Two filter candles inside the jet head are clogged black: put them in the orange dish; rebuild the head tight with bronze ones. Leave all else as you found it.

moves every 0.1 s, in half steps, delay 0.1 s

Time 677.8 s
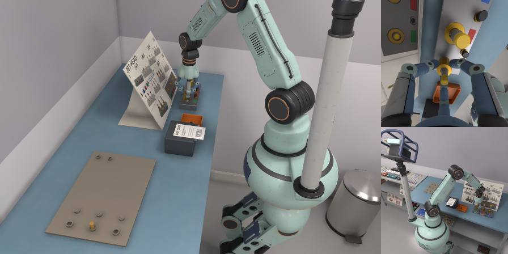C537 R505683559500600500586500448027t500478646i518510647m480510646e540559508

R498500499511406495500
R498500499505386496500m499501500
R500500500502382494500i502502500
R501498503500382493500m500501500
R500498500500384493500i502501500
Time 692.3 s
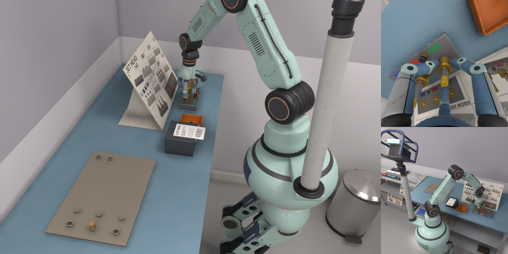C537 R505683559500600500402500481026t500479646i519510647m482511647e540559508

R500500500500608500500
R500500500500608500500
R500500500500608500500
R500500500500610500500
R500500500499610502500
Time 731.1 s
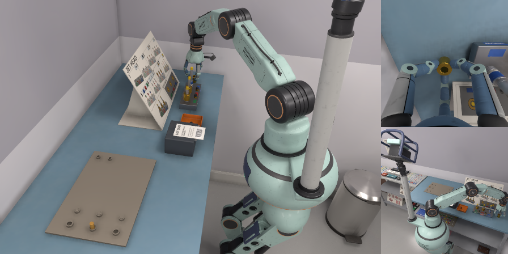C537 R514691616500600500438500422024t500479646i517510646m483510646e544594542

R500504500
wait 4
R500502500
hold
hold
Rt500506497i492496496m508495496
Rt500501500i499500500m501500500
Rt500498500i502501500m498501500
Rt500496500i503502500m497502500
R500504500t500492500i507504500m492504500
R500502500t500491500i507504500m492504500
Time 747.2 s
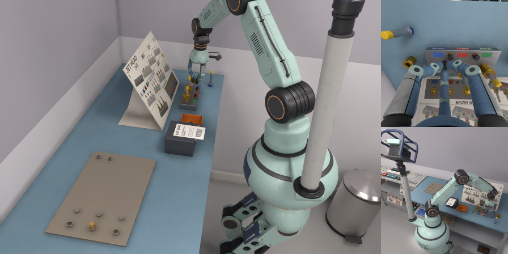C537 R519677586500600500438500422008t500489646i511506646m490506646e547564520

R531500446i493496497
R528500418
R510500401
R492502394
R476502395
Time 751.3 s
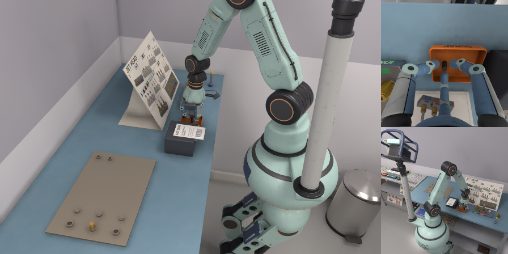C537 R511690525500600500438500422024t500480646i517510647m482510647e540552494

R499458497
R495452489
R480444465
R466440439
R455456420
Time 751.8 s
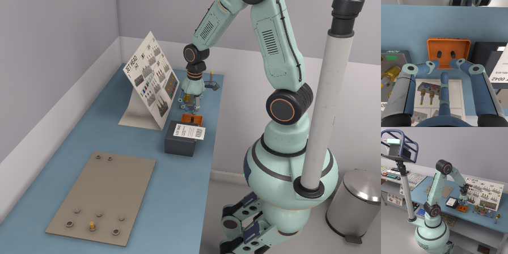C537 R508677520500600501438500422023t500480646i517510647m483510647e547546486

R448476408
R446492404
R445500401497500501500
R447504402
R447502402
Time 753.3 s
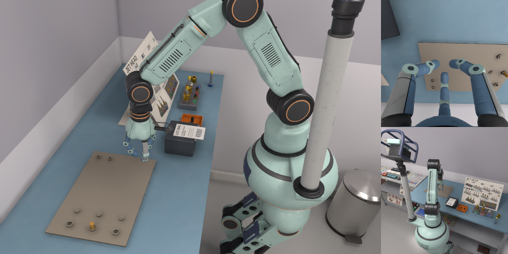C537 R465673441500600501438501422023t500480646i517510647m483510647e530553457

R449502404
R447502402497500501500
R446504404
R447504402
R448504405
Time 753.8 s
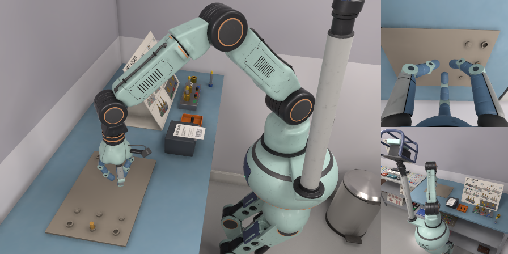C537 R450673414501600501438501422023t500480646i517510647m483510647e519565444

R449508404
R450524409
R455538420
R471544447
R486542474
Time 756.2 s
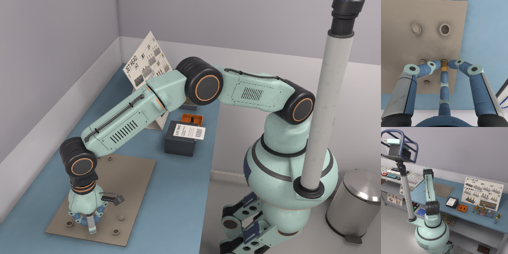C537 R436690388500600500438500422019t500482646i515509647m484509647e506594427

Ri495497500m505497500
Rt500505500i495497499m505497499
Rt500501499i497498498m502499498
Rt500504497i493496495m506497496
Ri493496496
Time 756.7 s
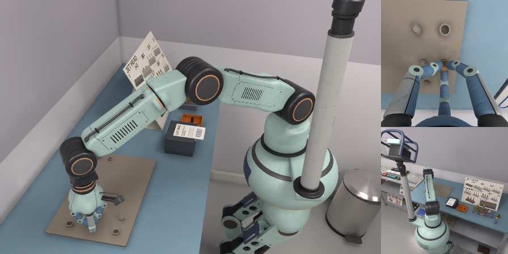C537 R436690388500600500438500422009t500487647i510506648m489506647e506594427

Ri494497497
Rt500503499i496497498m505497498
R500498500m504498498
R500488500
R500476500i496498498
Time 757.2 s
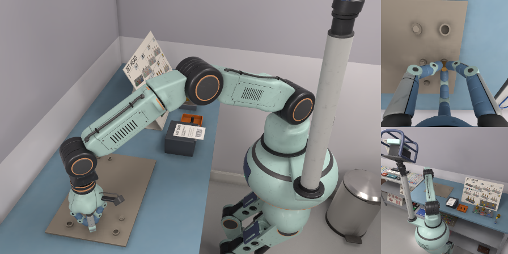C537 R436690388500600500438500422008t500487646i510506647m489506646e506594427

R502470501
R502468504
R506452513
R510438528
R519438554
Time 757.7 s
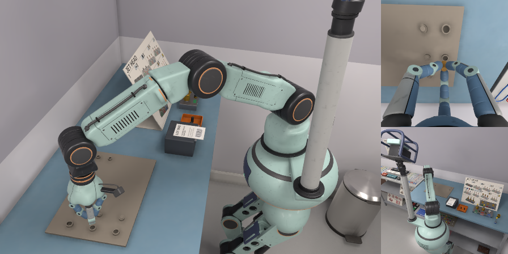C537 R436681390500600500438500422008t500487646i510506647m489506646e508588429

R527450578
R532466593
R535480600i495497498m504497498
R535490600t500504498i495497497m505497497
R536492598
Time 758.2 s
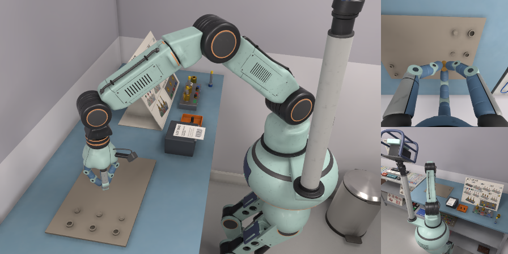C537 R443670408499600500438499422008t500487646i510506647m489506646e516569442

R536492598
R536492601m505497498
R536494601
R536494598
R536494601
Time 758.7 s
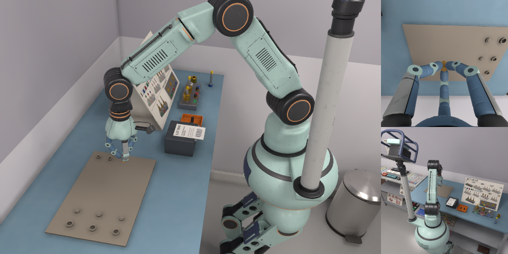C537 R454667438500600499438499422008t500487646i509506646m489506646e525558455

R536494601
R535494600
R535492600
R535492600503500499500
R536494598
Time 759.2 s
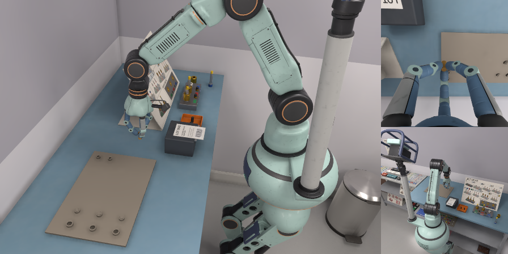C537 R464666466500600499438499422008t500487646i509505646m489506647e533551466

R536494598
R536492601
R536494601
R536494601
R535494600
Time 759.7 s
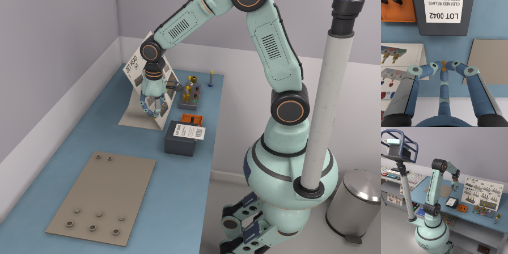C537 R473664491500600499438499422008t500487646i509505646m489506647e540548475

R535494600
R536494601
R536494598
R536494598
R536492601
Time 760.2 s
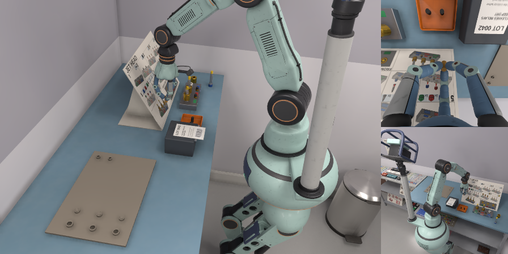C537 R484662521500600499438499422008t500487646i509505646m489506647e543548484

R536494601
R535494600503500499500
R536494601
R537494599t500505498i496497498m506496497
R536494601
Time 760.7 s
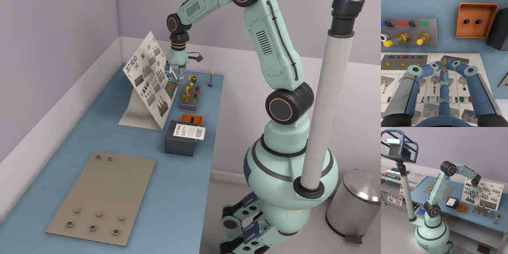C537 R493660548500600499438499422008t500487646i509505646m489506647e544551495

R536494598
R536496598
R534502597
R533518594
R532538589
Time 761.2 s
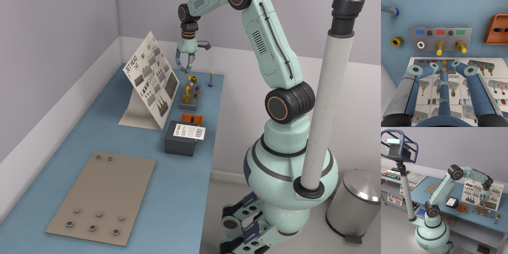C537 R503659576500600499438499422008t500488646i510505647m489506647e544558510

R526564570
R516580544
R507570522
R503550507
R500524500
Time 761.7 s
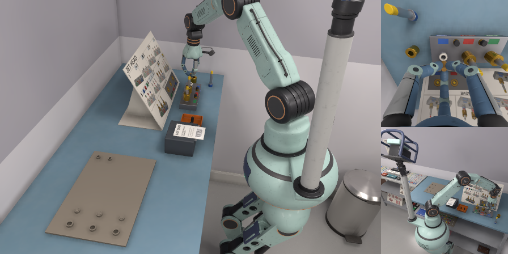C537 R509675592500600499438499422008t500488646i510505647m489506647e543570524

hold
hold
R500500500
hold
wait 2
R500504500
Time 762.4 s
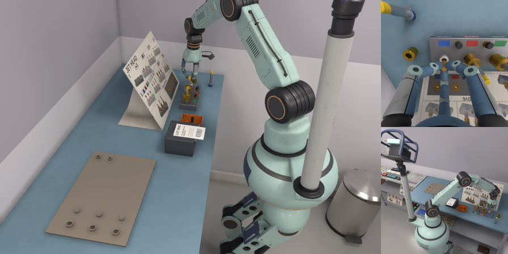C537 R509679592500600500438500422008t500488646i510505647m489506647e542572525

R500508500
R500510500
R500510500
R500510500
R500508500
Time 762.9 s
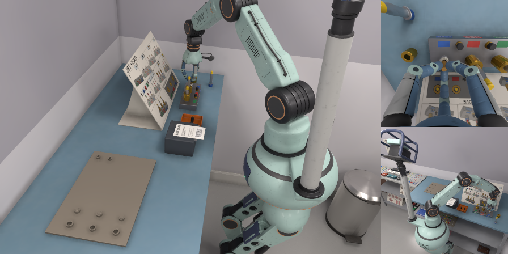C537 R509681592500600500438500422008t500488646i510505647m489506647e542573526

R500508500i497498499
R500508500
hold
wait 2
R500502500
R500506500
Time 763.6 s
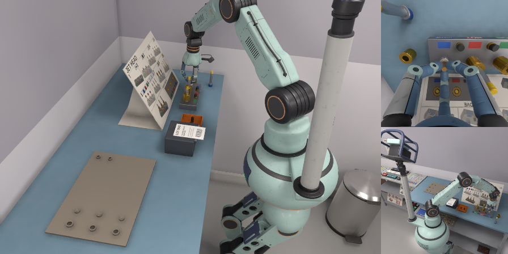C537 R509682592500600500438500422008t500488646i510505647m489506647e542573526

R500508500
R502508501
hold
R500502500
hold
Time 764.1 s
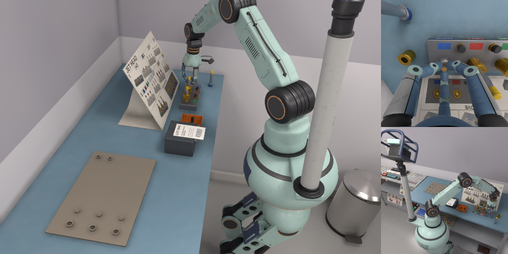C537 R509684593500600500438500422008t500488646i510505647m489506647e541574527

hold
R500500500t500502499i498499499m503498498
Rt500501500i500501500m501500500
Rt500498500i502501500m498501500
Rt500496500i504502500m496502500
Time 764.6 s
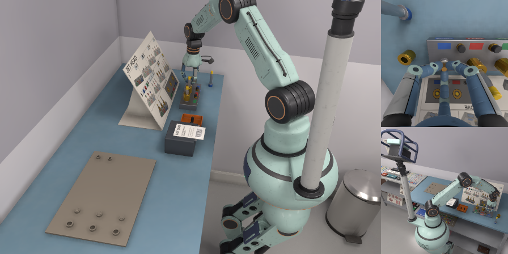C537 R509684593500600500438500422009t500487646i510505647m489506647e541574527

Rt500492500i508505500m494503500
Rt500494500i507504500m495503500
Rt500497500i504503500
hold
hold
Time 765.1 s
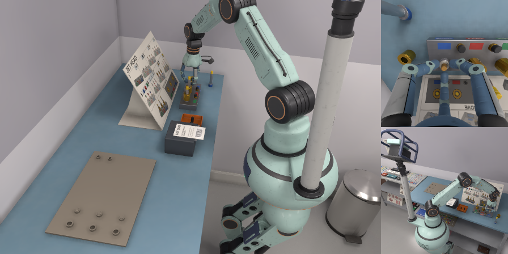C537 R509684593500600500438500422023t500480646i517510647m483509647e541574527

hold
R500486500
R500472500t500494500i505503500m495503500
R504466501
R513468506
R534466520
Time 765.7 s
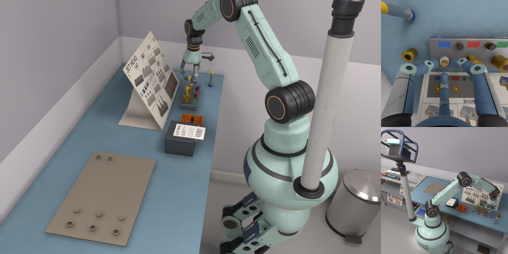C537 R510679593500600500438500422031t500476647i520512647m479512647e542572526

R553464533
R556474532
R546484528
R536490522
R533494519
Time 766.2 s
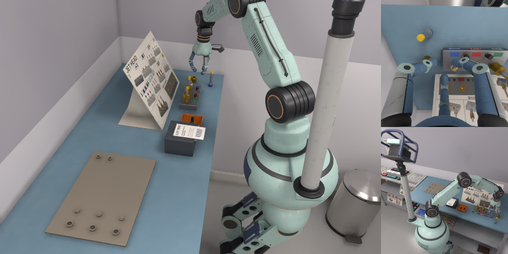C537 R521672599499600500438500422036t500474647i522513647m478513647e549569527

R544496527
R559498534
R551506529
R531514518
R513510509
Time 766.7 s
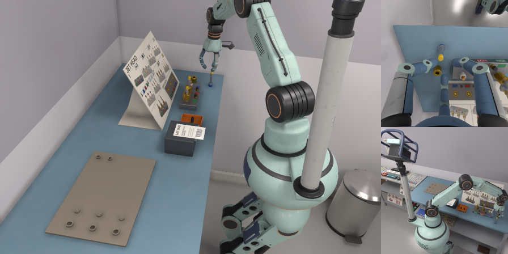C537 R534671607499600500438499422036t500474647i522513647m477513647e555571531

hold
hold
hold
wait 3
R500524500
R502550501
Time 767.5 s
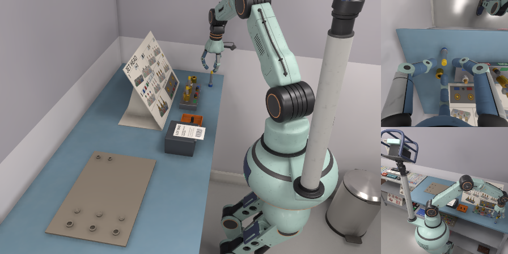C537 R536673608500600500438500422036t500474646i522513647m477513647e555572532

R502570501
R500578500
R500570500
R500554500
R498536499
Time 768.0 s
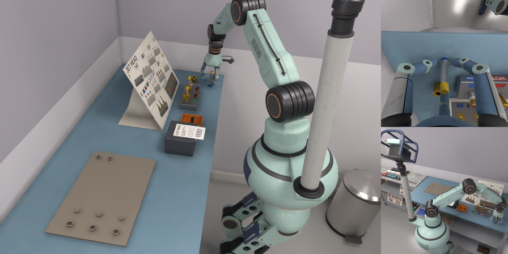C537 R536692608500600500438500422036t500474646i522513647m477513647e553580538

R498522499
R500510500
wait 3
R500500500
Rt500505500i495497500m505497500
hold
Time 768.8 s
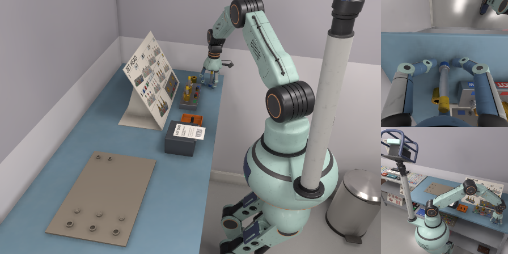C537 R536696608500600500438500422036t500474646i522513647m477513647e553582539

Rt500505500i495497500m505497500
Rt500505500i495497499m505497499
Rt500505500i495497499m505497499
Rt500505500i495497500m505497500
Rt500501500i498499500m501500500
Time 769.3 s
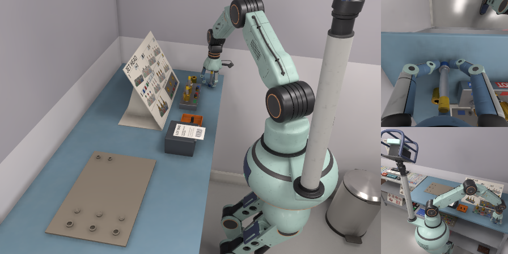C537 R536696608500600500438500422020t500482647i516509647m484509647e553582539

Rt500503499i496498498m504498498
Rt500506497i492495495m508495495
Rt500508496i491495494m510494494
Rt500506497i493496496m507496496
Ri494496497
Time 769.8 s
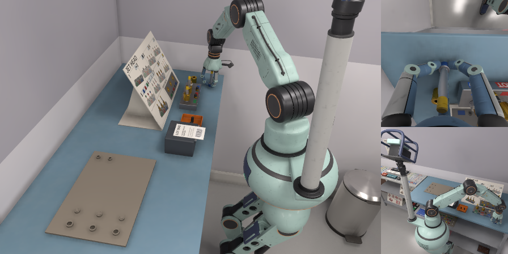C537 R536696608500600500438500422017t500483647i514508646m485508646e553583539

hold
hold
R500488500
R497474498
R482458488
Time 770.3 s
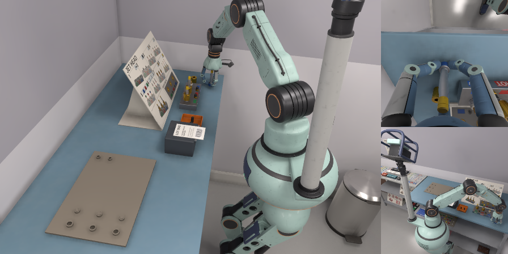C537 R536695608500600500438500422017t500483646i514508646m485508646e553582539

R464450478
R448450470t500506497i493495496m508496496
R441460466t500507497i492494496m509495496
R449472471t500508496i491494495m510494495
R464482478
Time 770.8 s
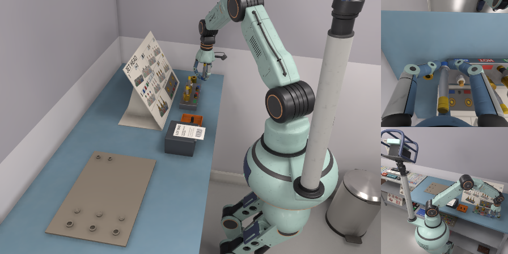C537 R524682601500600500438500422017t500483646i514508646m485508646e549574532

R456482473
R439480465m510495495
R443492467
R459504478
R482506491
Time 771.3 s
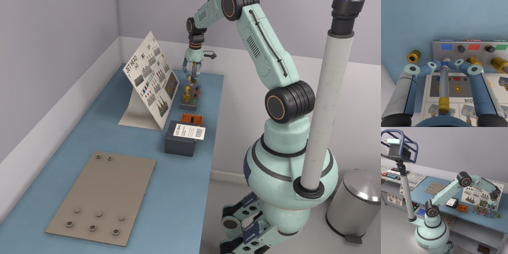C537 R511679593500600500438500422017t500484646i514508646m485508646e543572526

R495502497
hold
hold
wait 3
R502504501
R502506501
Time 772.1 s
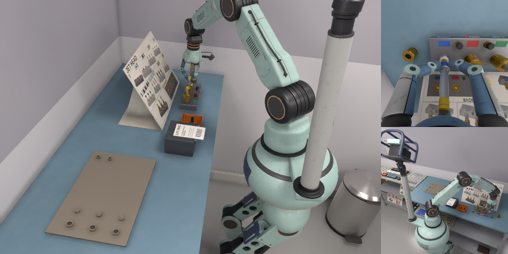C537 R509679592500600500438500422017t500484646i514508646m485508646e542572525

R500508500
R500510500
R500512500
R500512500
R500512500
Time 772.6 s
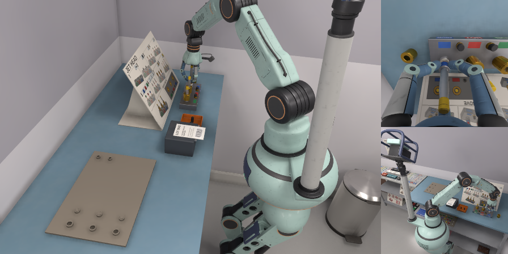C537 R510682593500600500438500422017t500484646i514508646m485508646e542573526

R500510500
R500506500
hold
hold
R500500500t500506498i493495497m508496497
Rt500502499i498498499m503499499
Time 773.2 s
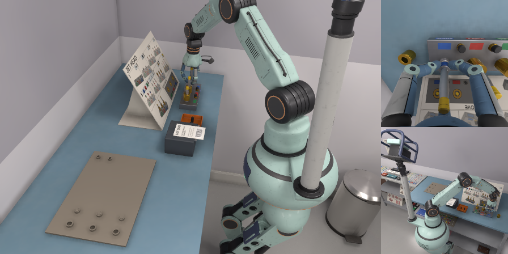C537 R510684593500600500438500422017t500484646i514508646m485508646e541574527

Rt500499500i501501500m499501500
Rt500497500i503502500m497502500
Rt500495500i504502500m496502500
Rt500492500i507504500m493504500
Rt500494500m495503500
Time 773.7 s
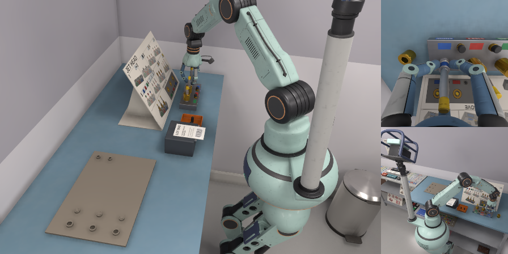C537 R510684593500600500438500422022t500481646i516510646m483510646e541574527

hold
hold
hold
R500478500
R501456498
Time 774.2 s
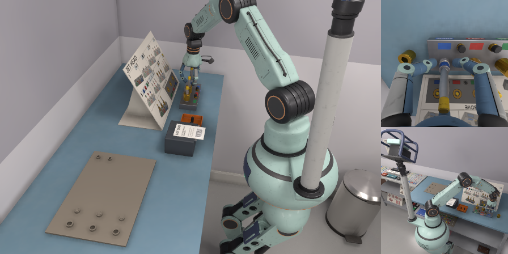C537 R510684593500600500438500422035t500474646i522513646m478513646e541574527

R501438498
R500430500
R500428500
R500434500t500496500i504502500m496502500
R500450500
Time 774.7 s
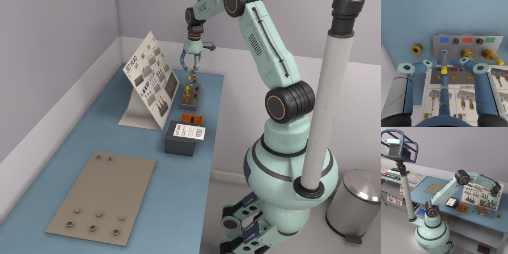C537 R510666593500600500438500422035t500474646i522513646m478513646e544567522

R501466506
R504478527
R508486549
R512500554
R511510548
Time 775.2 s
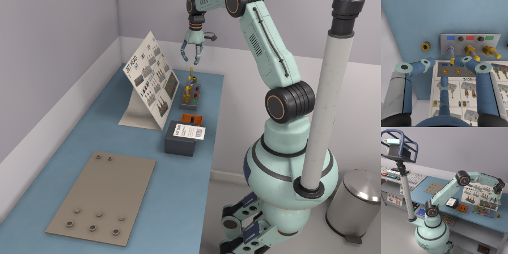C537 R511658600500600500438500422043t500470646i526515646m474515646e546568524

R508516542
R508524539
R507546543
R509570547
R506584538
